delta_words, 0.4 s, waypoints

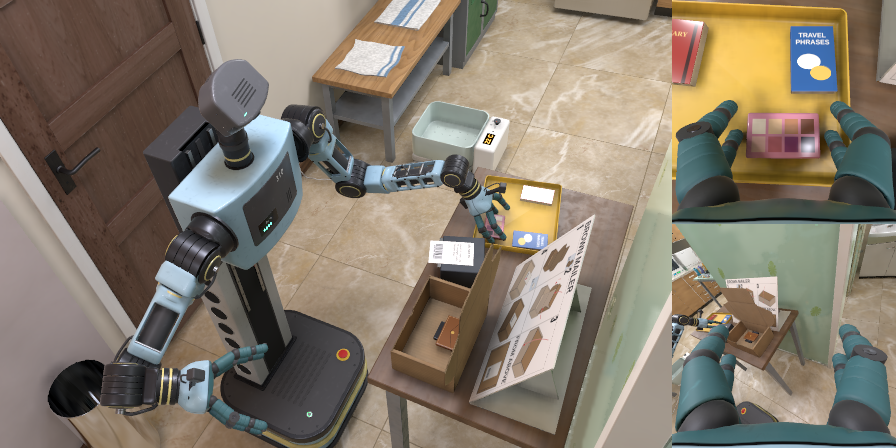R -243 956 503, 92 37 11, 2 24 -97, 112, tips 19 -66 131, 19 66 131, -19 66 131, -19 -66 131. L 310 1320 1163, 56 82 -15, -26 0 -96, 97, tips 19 56 131, 19 -57 131, -19 -57 131, -19 57 131. Base. Camera 1348, -8 74 67, 99 11 0

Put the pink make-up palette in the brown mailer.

R right 0 tipaway 0 L right 1 down 1 close 34t500482501i500523501m500523501r500477501 B500500500
